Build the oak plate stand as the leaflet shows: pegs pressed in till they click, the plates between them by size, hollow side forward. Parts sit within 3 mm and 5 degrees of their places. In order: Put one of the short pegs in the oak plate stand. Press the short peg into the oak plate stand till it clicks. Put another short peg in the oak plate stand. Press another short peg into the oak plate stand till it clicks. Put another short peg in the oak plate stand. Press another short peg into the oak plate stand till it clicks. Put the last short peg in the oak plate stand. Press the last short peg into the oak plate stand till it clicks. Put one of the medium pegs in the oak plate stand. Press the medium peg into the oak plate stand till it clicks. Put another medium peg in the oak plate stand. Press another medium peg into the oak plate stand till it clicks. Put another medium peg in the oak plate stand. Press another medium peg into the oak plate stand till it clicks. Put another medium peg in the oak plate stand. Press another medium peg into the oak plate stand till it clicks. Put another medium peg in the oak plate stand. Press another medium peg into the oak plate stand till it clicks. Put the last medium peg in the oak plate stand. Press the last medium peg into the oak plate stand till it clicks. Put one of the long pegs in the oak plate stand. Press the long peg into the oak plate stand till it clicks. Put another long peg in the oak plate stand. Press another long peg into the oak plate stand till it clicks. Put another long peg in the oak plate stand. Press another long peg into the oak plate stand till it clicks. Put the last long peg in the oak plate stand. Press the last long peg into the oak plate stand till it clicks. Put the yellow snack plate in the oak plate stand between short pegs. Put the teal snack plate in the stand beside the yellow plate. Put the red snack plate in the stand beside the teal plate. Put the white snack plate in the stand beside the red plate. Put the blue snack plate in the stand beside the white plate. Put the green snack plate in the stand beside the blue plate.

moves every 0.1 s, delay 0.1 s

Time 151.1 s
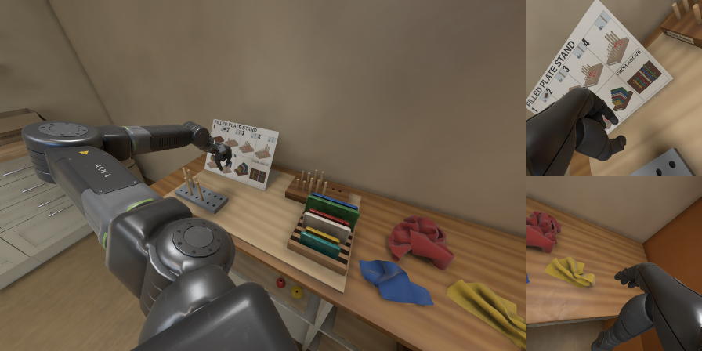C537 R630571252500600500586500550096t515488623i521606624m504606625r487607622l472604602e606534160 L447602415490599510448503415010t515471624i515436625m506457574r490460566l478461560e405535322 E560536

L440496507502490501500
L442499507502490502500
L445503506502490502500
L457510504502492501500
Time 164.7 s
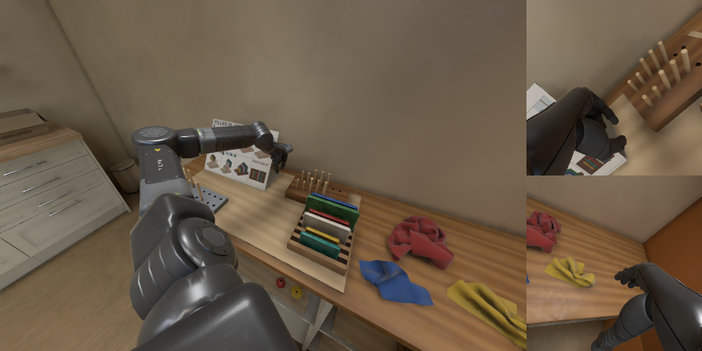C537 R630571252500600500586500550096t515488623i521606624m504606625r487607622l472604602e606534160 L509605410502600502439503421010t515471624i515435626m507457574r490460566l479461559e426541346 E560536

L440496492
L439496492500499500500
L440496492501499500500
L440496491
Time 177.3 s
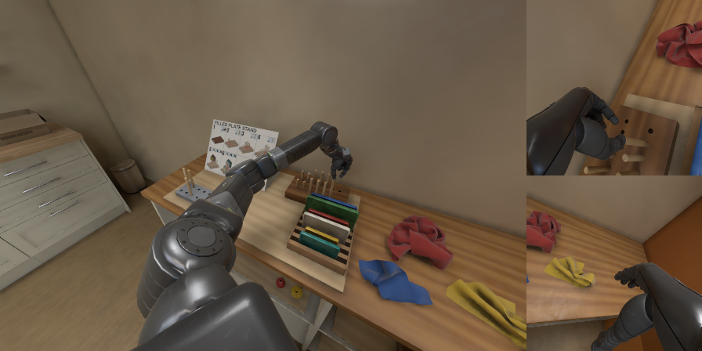C537 R630572252500600500586500550096t515488623i521606624m504606625r487607622l472604602e605534161 L573605397499600500406499466011t515472625i515435626m506457574r490460566l479461559e483577358 E560536

L474485504501494499500t500503501
L459485505501490499500t500498499
L447490506501487499500t500496499
L440496507500486499500t500496499
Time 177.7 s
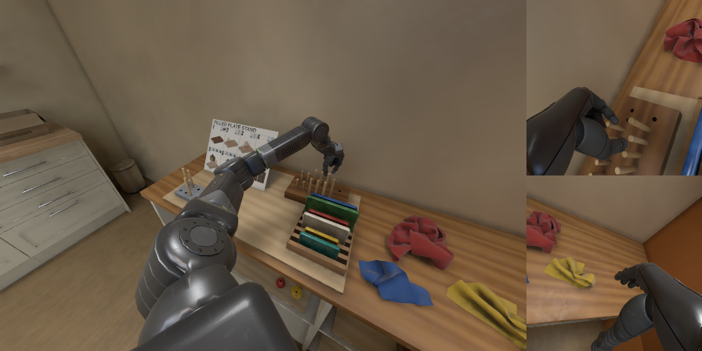C537 R630572252500600500586500550096t515488623i521606624m504606625r487607622l472604602e605534160 L559601399500600501411501455012t515473625i515435626m506457574r490460566l479461559e469575359 E560536

L440499508500486500500
L440499509500485500500
L440499509500485500500
L440498508500486500500
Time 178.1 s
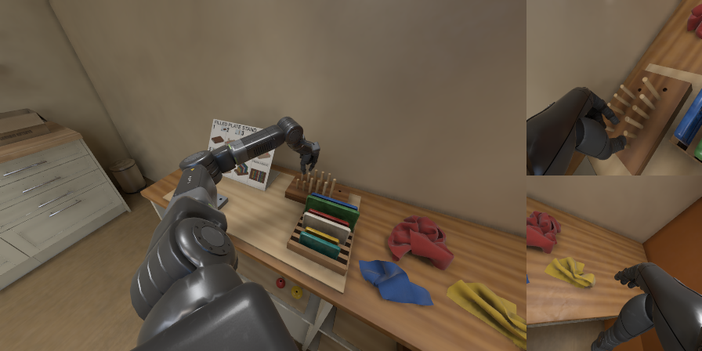C537 R630572252500600500586500550096t515488623i521606624m504606625r487607622l472604602e605534160 L537601403501600501421501439010t515471625i515435626m506457574r490460566l479461559e446565356 E560536

L439498508501486500500
L440498507501486500500e458434477
L440498508500486500500
L440498508500485500500
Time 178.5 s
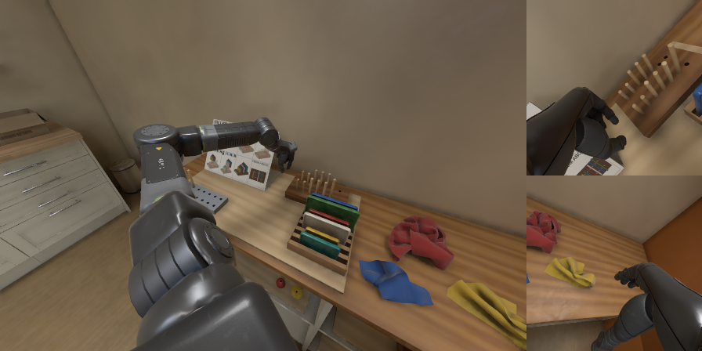C537 R630572252500600500586500550096t515488623i521606624m504606625r487607622l472604602e606534160 L514601406501600502433502425010t515471625i515435626m506457574r490460566l479461559e430542348 E560536

L439498509500485500500
L440499508501485500500
L440498509501486500500
L440499508501486500500
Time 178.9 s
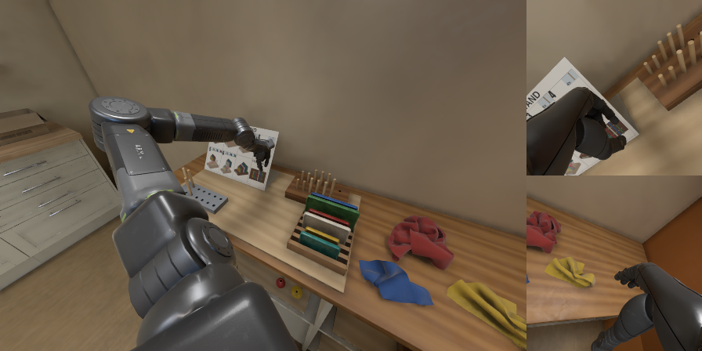C537 R630571252500600500586500550096t515488623i521606624m504606625r487607622l472604602e606534160 L491601410501600503450503414010t515471625i515435626m506457574r490460566l479461559e423526338 E560536

L441499508500486500500
L442499508500486500500
L442499509500486500500
L440499509501485500500
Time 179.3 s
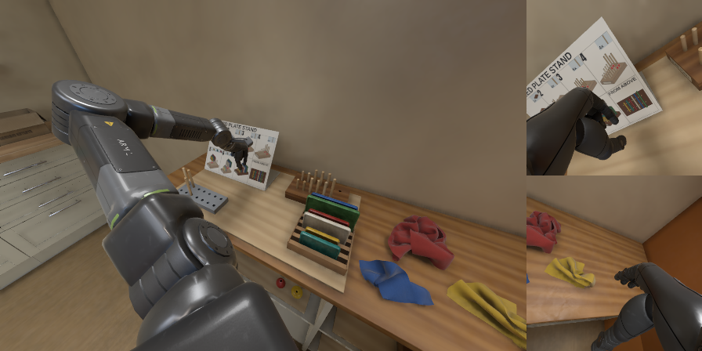C537 R630571252500600500586500550096t515488623i521606624m504606625r487607622l472604602e606534160 L465601414501600504469504405010t515471625i515435626m506457574r490460566l479461559e418520331 E560536

L441499509501485500500
L442498508501486500500
L442498509501486500500
L441499509500486501500
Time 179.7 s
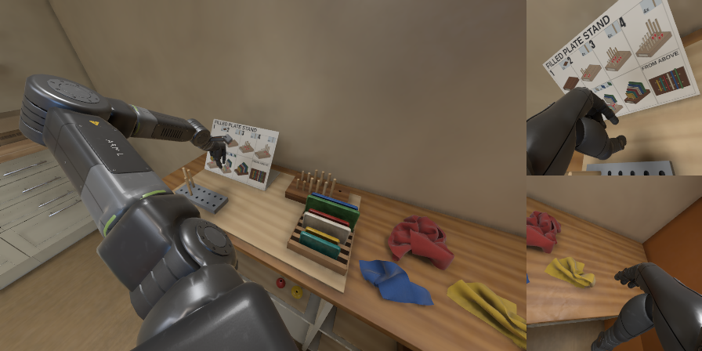C537 R630571252500600500586500550096t515488623i521606624m504606625r487607622l472604602e606534160 L445601417501600505485505401010t515471625i515435626m506457574r490460566l479461559e415519326 E560536

L441499509500486501500
L441499508500485500500
L441499508501485500500
L445501508501486500500
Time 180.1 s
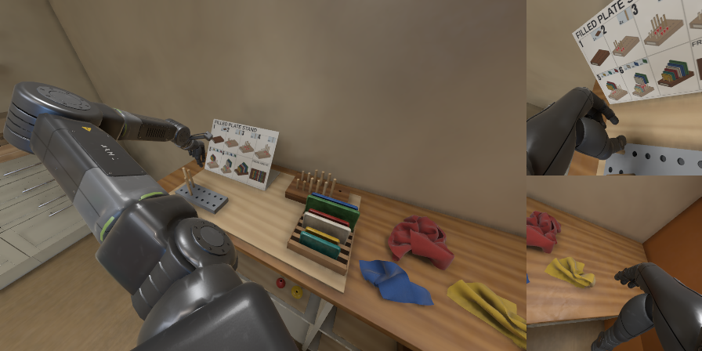C537 R630571252500600500586500550096t515488623i521606624m504606625r487607622l472604602e606534160 L422601421500600505505505400010t515471625i515435626m506457574r490460566l479461559e412522323 E560536

L452506508501488501500
L465513505501491501500
L481519503500495501500
L493517501
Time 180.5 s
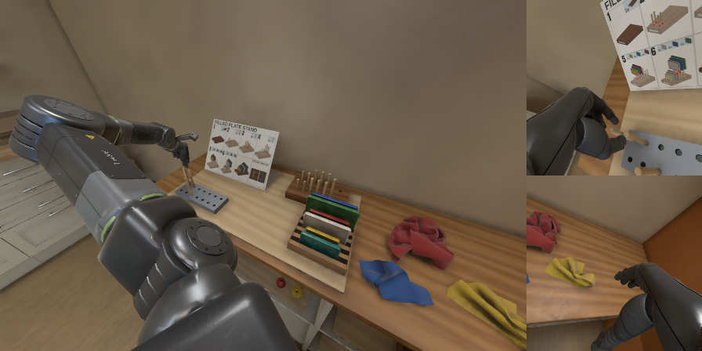C537 R630571252500600500586500550096t515488623i521606624m504606625r487607622l472604602e606534160 L407605423499600506517506402010t515471625i515435626m506457574r490460566l479461559e410526325 E560536

L500510500
hold
hold
hold
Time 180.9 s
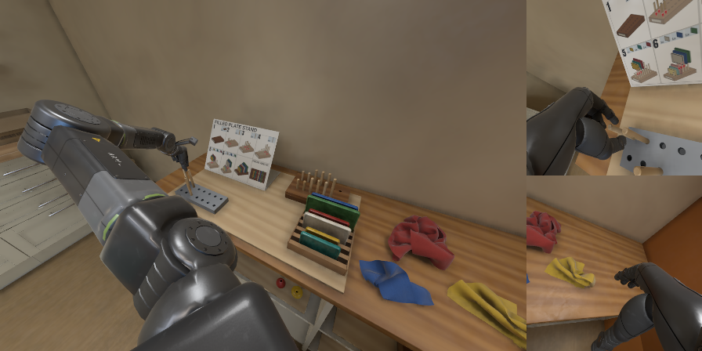C537 R630571252500600500586500550096t515488623i521606624m504606625r487607622l472604602e606534160 L407608423499600506517506402010t515471625i515435626m506457574r490460566l479461559e411528326 E560536

hold
hold
L502499500
L503499501
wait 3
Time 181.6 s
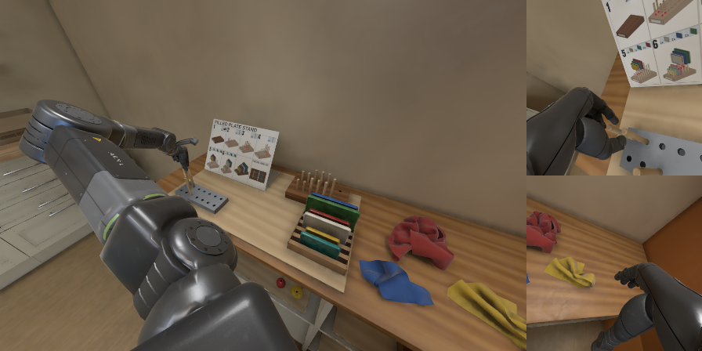C537 R630571252500600500586500550096t515488623i521606624m504606625r487607622l472604602e606534160 L407608424499600506517506402010t515471625i515435626m506457574r490460566l479461559e411528326 E560536

L502505499
L503511500
L503515500
L502513500t500496500i500503500
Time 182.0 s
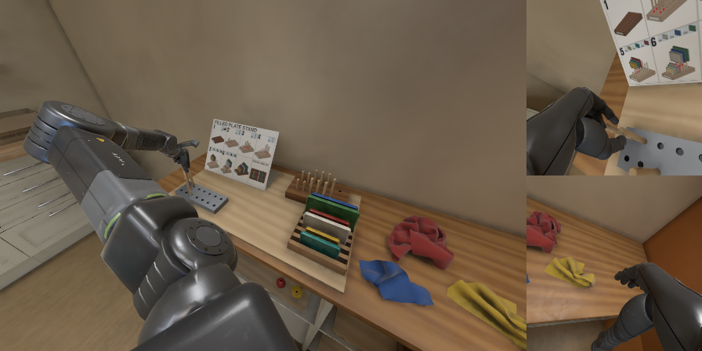C537 R630571252500600500586500550096t515488623i521606624m504606625r487607622l472604602e606534160 L407612424499600506517506402010t515471625i515435626m506457574r490460566l479461559e411529328 E560536

L501508499t500494500i500506500
L501504499t500494500
Lt500494500i501506500
Lt500494500i501506500
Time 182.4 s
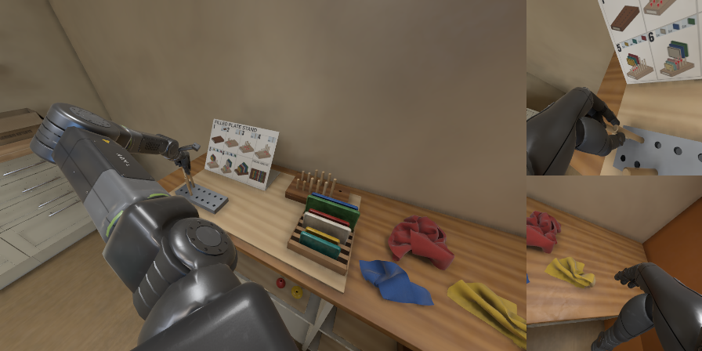C537 R630571252500600500586500550096t515488623i521606624m504606625r487607622l472604602e606534160 L407615424499600506517506402002t515465625i516441626m506457574r490460566l479461559e412530328 E560536

Lt500495498i501506498
Lt501490496i502511496m500500497r500500497l500500498
Lt502485494i503515494l501500497
L501494500m500500497r500500497
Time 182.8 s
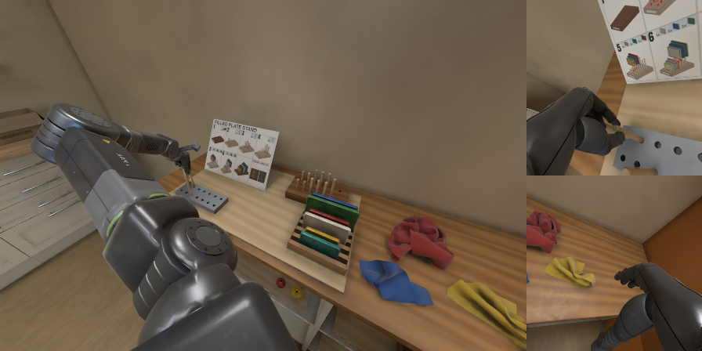C537 R630571252500600500586500550096t515488623i521606624m504606625r487607622l472604602e606534160 L407615424499600506517506402000t515464625i517442626m506457572r490460564l479461558e412530328 E560536

L501485499t502484495m500500497r500500497l501499498
L502473499i501515494m500500497r500500497l501500498
L505462499m500500497r500500497l500500498
L517461498500501500500
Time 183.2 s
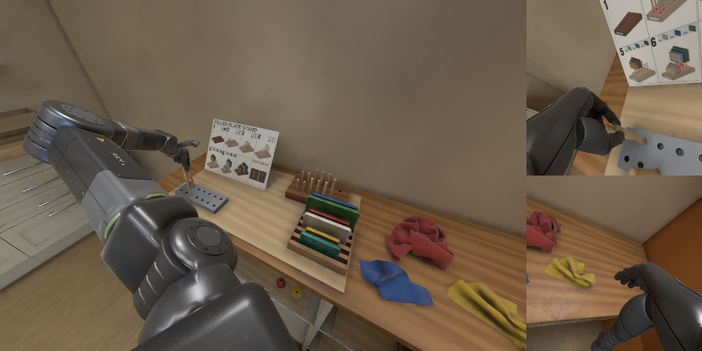C537 R630571252500600500586500550096t515488623i521606624m504606625r487607622l472604602e606534160 L408607424499600506517506402000t515464625i516442626m506457568r490460561l479460555e411527326 E560536

L536469497500504500500m500500497r500499497l500500498
L554481496500507500500e513477501
L562487496500508500500m500500497r500499498l500499498
L565489496500507500500
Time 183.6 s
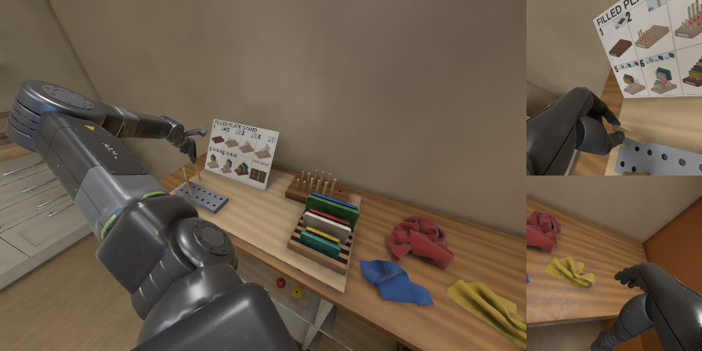C537 R630571252500600500586500550096t515488623i521606624m504606625r487607622l472604602e606534160 L424597423499600506510506401000t515464625i516443626m506456565r490459558l479460553e415518325 E560536

L564489495500507499500m500499498r500499498l500499498
L563490495500507499500
L563490495500508499500
L564490495500508500500m500499499r499498499l500499500
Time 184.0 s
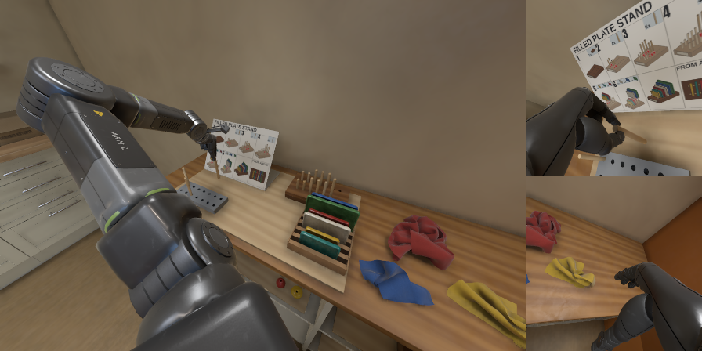C537 R630571252500600500586500550096t515488623i521606624m504606625r487607622l472604602e606534160 L451593421500600506500506400000t515464625i516443626m506455563r490458556l478459551e421513328 E560536

L564490495500507500500
L564490495500507500500
L564490495500507499500
L563489495500508499500e515506518
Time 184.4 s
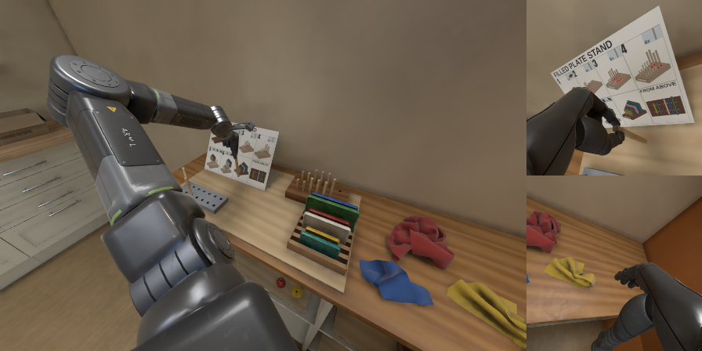C537 R630571252500600500586500550096t515488623i521606624m504606625r487607622l472604602e606534160 L472590419500600506491506401000t515464625i516443626m506454563r490457556l478458551e426514334 E560536

L563490494500508500500
L563490494500507500500
L563490495500507500500
L562490496500507499500e523516523
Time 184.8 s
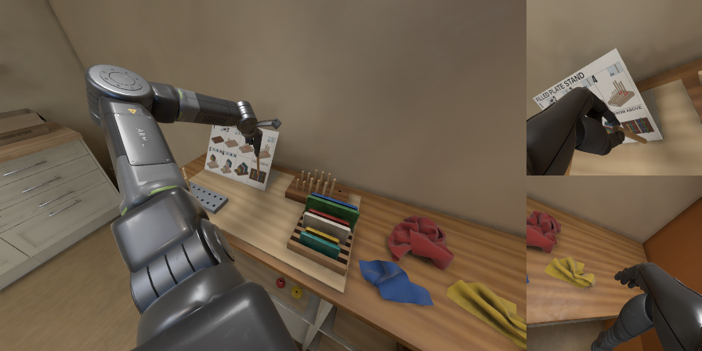C537 R630572252500600500586500550096t515488623i521606624m504606625r487607622l472604602e606534160 L496587417501600506482506402000t515464625i516443626m506454563r490457556l478458551e433518342 E560536

L563489495500508499500e529511522
L562489495501507499500e536502519
L562488495501507500500e542493515
L563488495501507500500e549485511
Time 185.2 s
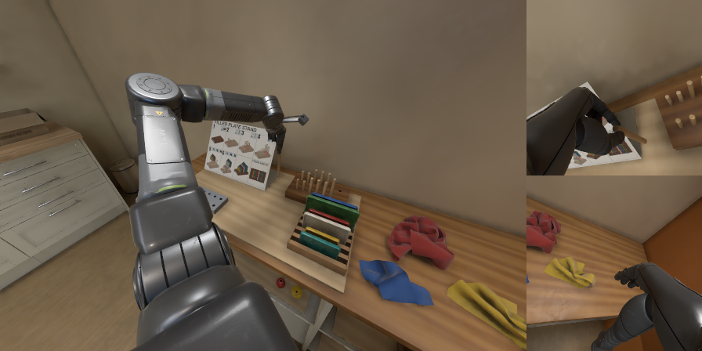C537 R630571252500600500586500550096t515488623i521606624m504606625r487607622l472604602e606534160 L519584416501600506473506404000t515464625i516443626m506454563r490457556l478458551e446519349 E560536

L564488494500508499500e552483507
L564489494500508499500
L563489494500508499500
L563489494501508499500
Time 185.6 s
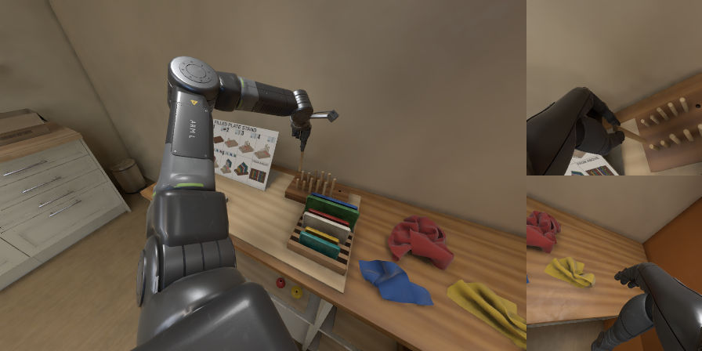C537 R630572252500600500586500550096t515488623i521606624m504606625r487607622l472604602e605534160 L544580414501600505463505407000t515464625i516443626m506454563r490457556l478458551e466514351 E560536

L562488494501507499500
L563489495501508499500
L562490495500508499500
L553504495500507499500
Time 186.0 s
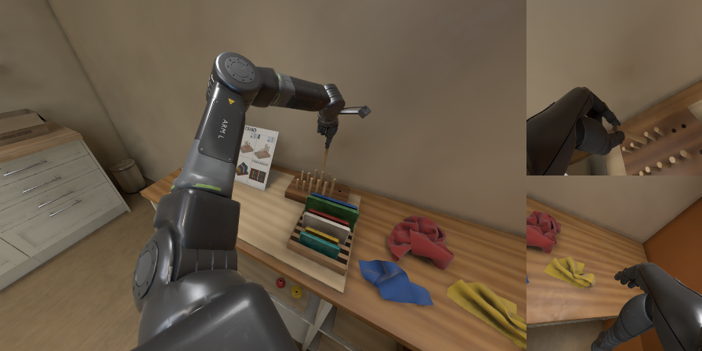C537 R630572252500600500586500550096t515488623i521606624m504606625r487607622l472604602e605534160 L568577412502600505454506411000t515464625i516443626m506454563r490457556l478458551e487515351 E560536

L539525495500504499500
L521546497
L508555499
L501552500
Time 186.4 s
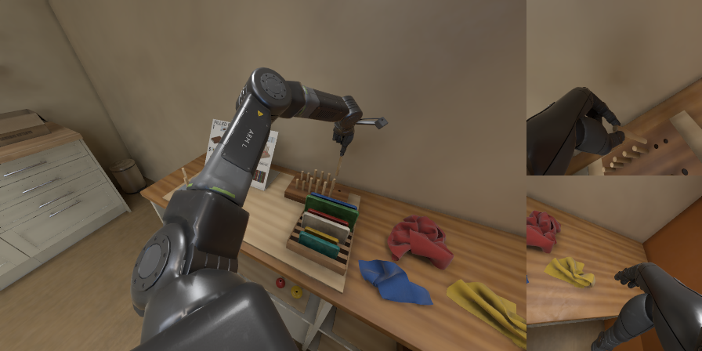C537 R630572252500600500586500550096t515488623i521606624m504606625r487607622l472604602e605534160 L579591411503600505451506413000t515464625i516443626m506454563r490457556l478458551e498522351 E560536

L499542499
L499526499501501500500
hold
L499502499
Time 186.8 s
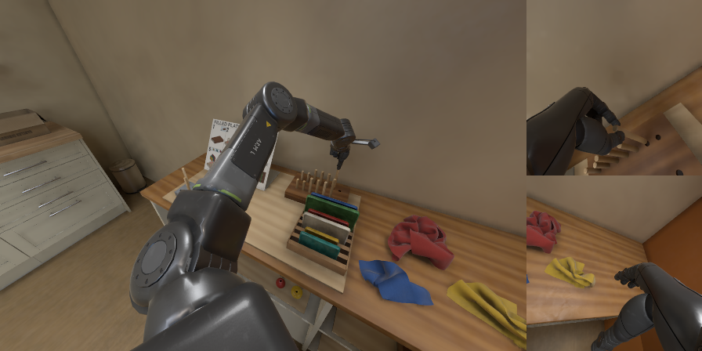C537 R630571252500600500586500550096t515488623i521606624m504606625r487607622l472604602e605534160 L579603411503600505450506414000t515464625i516443626m506454563r490457556l478458551e501527352 E560536

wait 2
L499498499
hold
L499499498499500500500
L499500498
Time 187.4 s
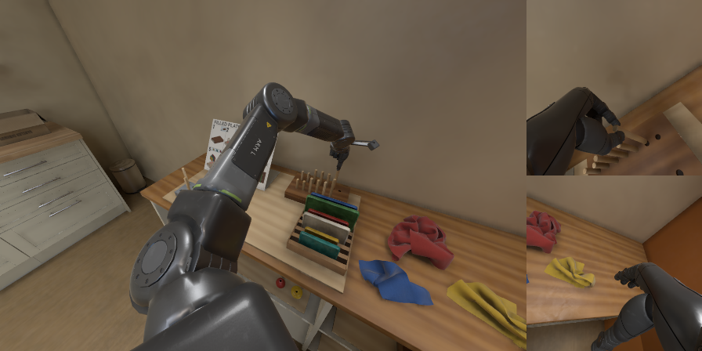C537 R630572252500600500586500550096t515488623i521606624m504606625r487607622l472604602e605534160 L579603411503600505450506414000t515464625i516443626m506454563r490457556l478458551e500527352 E560536

L499502498499500500500
L499503498
L499504499
L499505499
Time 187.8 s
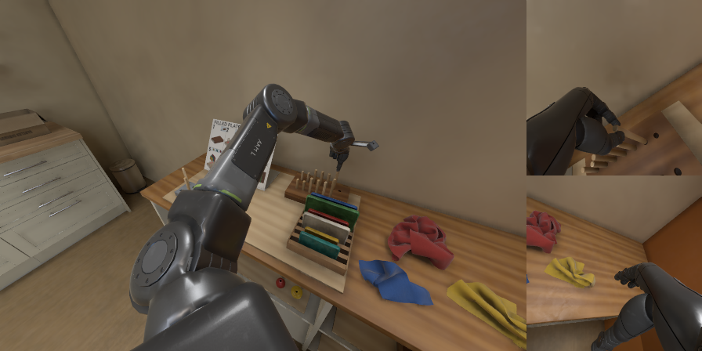C537 R630572252500600500586500550096t515488623i521606624m504606625r487607622l472604602e605534160 L579605411503600504450505414000t515464625i516443626m506454563r490457556l478458551e501528352 E560536

L499504499
hold
hold
hold
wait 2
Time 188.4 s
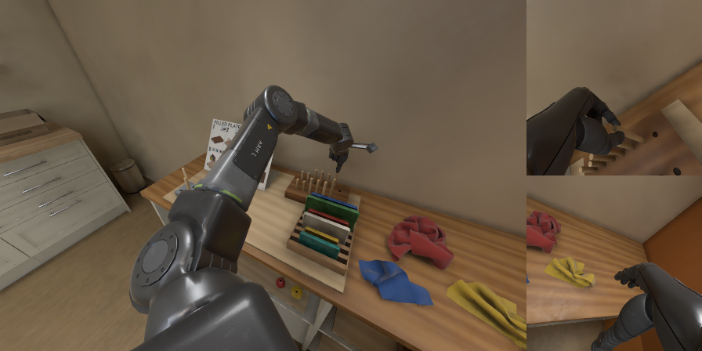C537 R630572252500600500586500550096t515488623i521606624m504606625r487607622l472604602e605534160 L579606411503600504450505414000t515464625i516443626m506454563r490457556l478458551e501528352 E560536

L498499498
hold
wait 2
L499500499
L499501499t502488496i502511496
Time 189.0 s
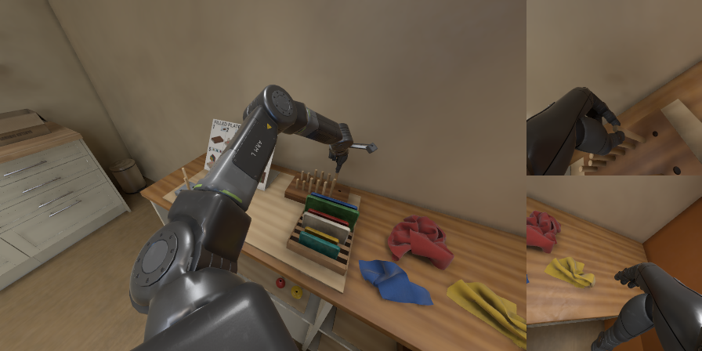C537 R630572252500600500586500550096t515488623i521606624m504606625r487607622l472604602e605534160 L578606411503600504450505414000t515464625i516443626m506454563r490457556l478458551e501528353 E560536

Lt501496499i501504499
Lt500501500i500499500
Lt500501500i500499500
Lt500502500i500498500
Lt500502500
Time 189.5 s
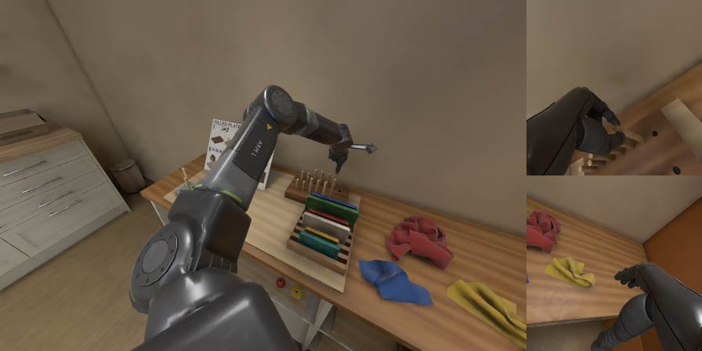C537 R630572252500600500586500550096t515488623i521606624m504606625r487607622l472604602e605534160 L578607411503600504450505414003t515466625i516441626m506454563r490457556l478458551e501528353 E560536

Lt500506500i499495500m500500502r500501501l500501501
Lm500499504r500501502l500500503
Lt500503500m500501505r500502506l500501504
Lm500502507r500501504l501502506
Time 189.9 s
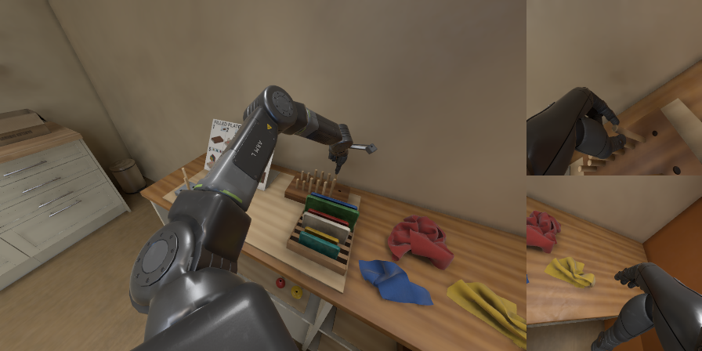C537 R630572252500600500586500550096t515488623i521606624m504606625r487607622l472604602e605534160 L578607411503600504450505414011t515471625i515436626m507454565r490458557l478458553e501528353 E560536

Lm500502506r500501506
Lm500499503r500501505l501500502
L499497499m500500502r500501503l500500502
L499488499m500500502r500500502
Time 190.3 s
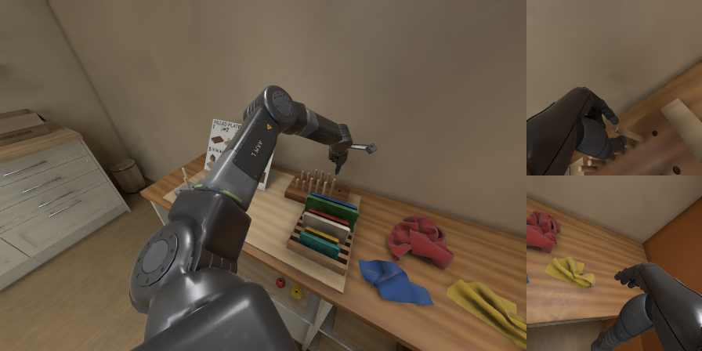C537 R630572252500600500586500550096t515488623i521606624m504606625r487607622l472604602e605534160 L578607411503600504450505414011t515471625i515435626m507456572r490460565l478460558e501528353 E560536

L499479499r500500501
L500477500499500501500m500500502l501501501
L501484502498500502500
L505492507497500502500
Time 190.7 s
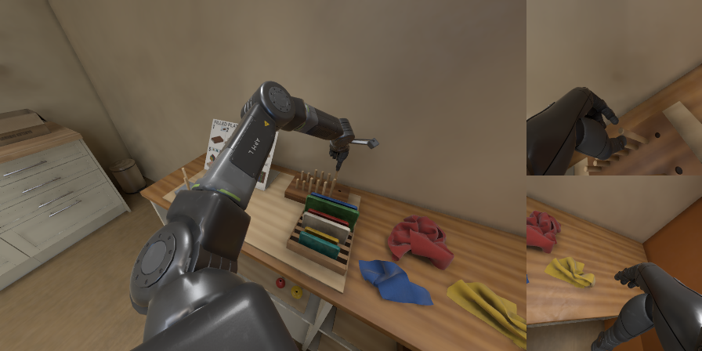C537 R630571252500600500586500550096t515488623i521606624m504606625r487607622l472604602e605534160 L578601411502600503450504413010t515471625i515435626m507456574r490460566l478461560e500526352 E560536

L507497510497500502500
L506501509
L502505504
L499508500e505503499
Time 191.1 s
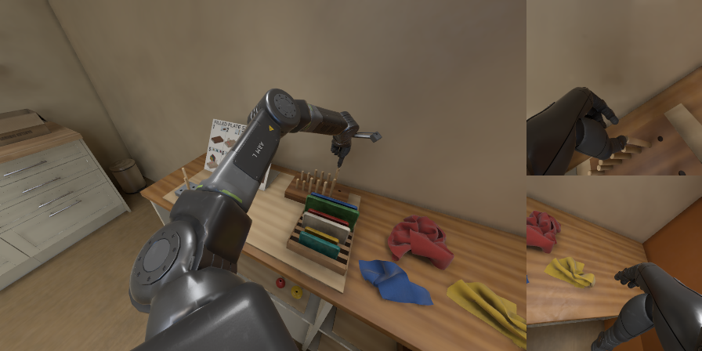C537 R630572252500600500586500550096t515488623i521606624m504606625r487607622l472604602e605534160 L580601414500600500450500413010t515471625i515435626m507456574r490460566l479461560e503531352 E560536

L498511499e505501497
L497513498e508500497
L497516498t500500499e508501497
L497515498e506501498
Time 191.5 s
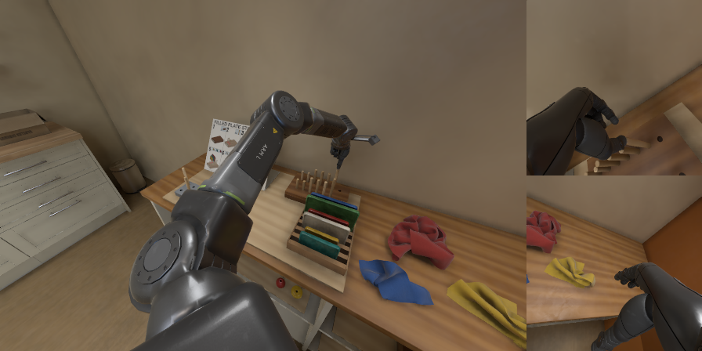C537 R630571252500600500586500550096t515488623i521606624m504606625r487607622l472604602e605534161 L580604414500600500450500413010t515470625i515435626m507456574r490460566l479461560e506530352 E560536

L497514499e504503499
Le502503500
L497509500t500503501
Lt500504502
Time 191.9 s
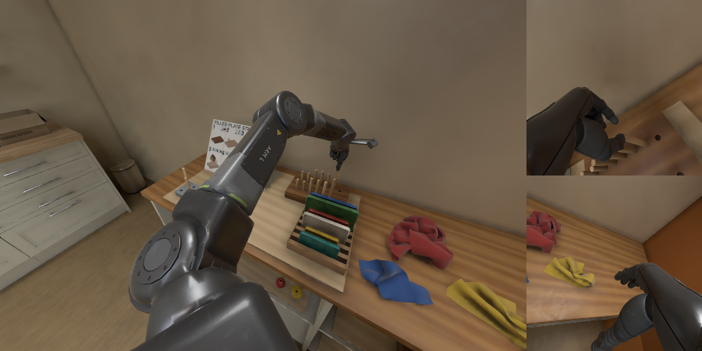C537 R630571252500600500586500550096t515488623i521606624m504606625r487607622l472604602e605534161 L580605414501600500450501413007t515468623i515435626m507456574r490460566l479461560e506531352 E560536

hold
Lt500505502
L496504500t500506502
L494494500
L481487500500499500500t500507502
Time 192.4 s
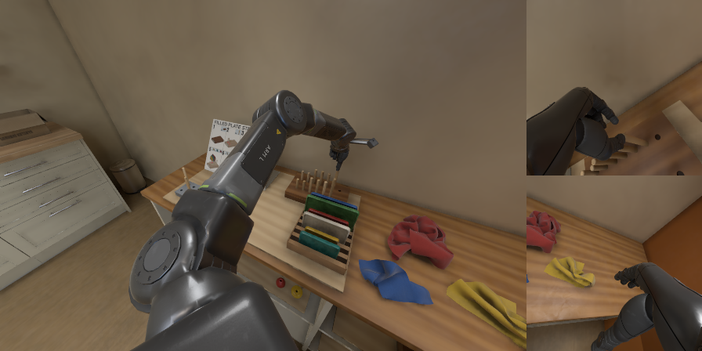C537 R630571252500600500586500550096t515488623i521606624m504606625r487607622l472604602e605534161 L579604414500600500450500413011t515472625i515435626m507456574r490460566l479461560e505530351 E560536

L462483500501498500500e463476506
L445485498501497499500t500499500e448474508
L436491496501497499500t500497499e443477506
L434496496500497500500e444482503
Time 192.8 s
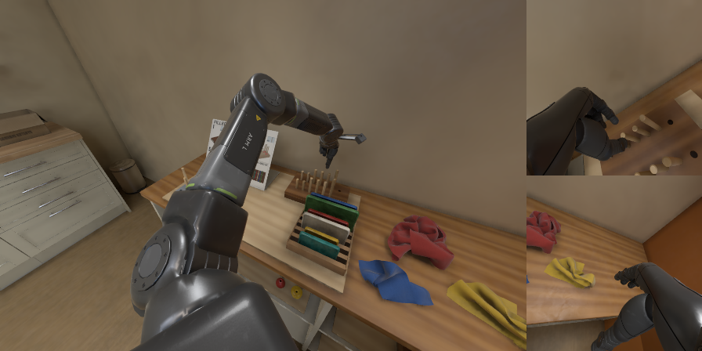C537 R629571252500600500586500550096t515488623i521606624m504606625r487607622l472604602e605534160 L562600414501600501453501412012t515473625i515435626m507456574r490460566l479461560e488520353 E560536

L436499496500498500500t500498499e446486500
L437500497500497500500e445491498
L437500497500497500500
L436499496500497501500
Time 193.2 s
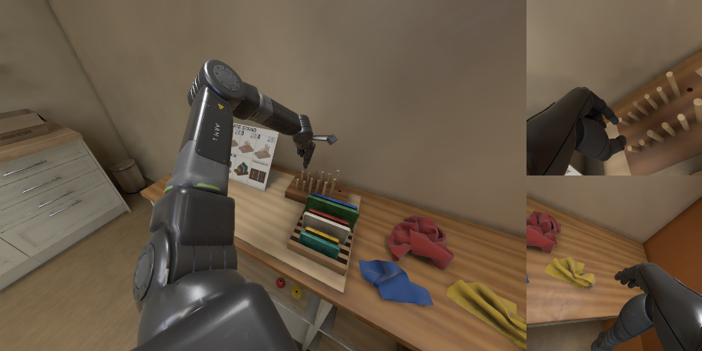C537 R630572252500600500586500550096t515488623i521606624m504606625r487607622l472604602e605534160 L537601413501600502456502410010t515471624i515435626m507456574r490460566l479461560e466516353 E560536

L436498496501498501500e442502490
L436498496501497500500e446501486
L435499496e452497482
L436499496500497500500e461489478
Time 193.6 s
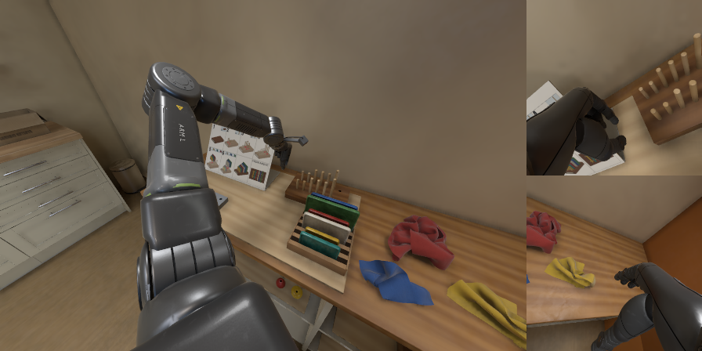C537 R630571252500600500586500550096t515488623i521606624m504606625r487607622l472604602e606534160 L513601412502600502459503409010t515471624i515435626m507456574r490460566l479461560e445517348 E560536

L436498497500497501500e471483476
L435497498501497501500e476480474
L435498497501497501500
L435499497500497501500
